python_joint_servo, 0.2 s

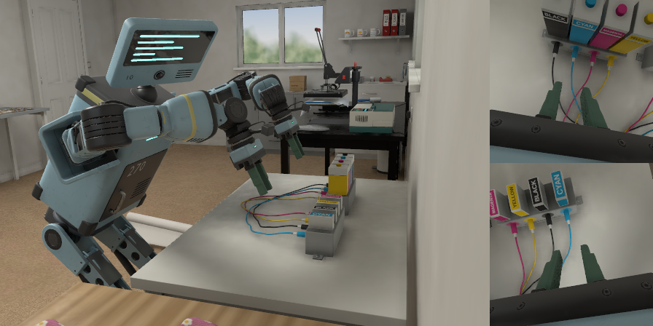R joints 144 44 -103 103 -97 76 -120, 601 -224 156, 43 -1 -90, -1 -100 0, 30. L joints 148 37 -107 102 -94 73 -115, 601 178 157, 43 0 -90, 0 -100 0, 30. Torso joints 322. Camera 929 -1283 493, -33 91 -24, 94 33 -3
right.servo_j([2.518, 0.777, -1.799, 1.804, -1.686, 1.322, -2.090])
right.gripper.move(0.030)
left.servo_j([2.577, 0.651, -1.873, 1.779, -1.645, 1.275, -2.000])
left.gripper.move(0.030)
torso.move(0.322)

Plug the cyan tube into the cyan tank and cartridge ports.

right.servo_j([2.521, 0.780, -1.797, 1.809, -1.681, 1.328, -2.089])
left.servo_j([2.579, 0.653, -1.871, 1.786, -1.641, 1.280, -1.998])
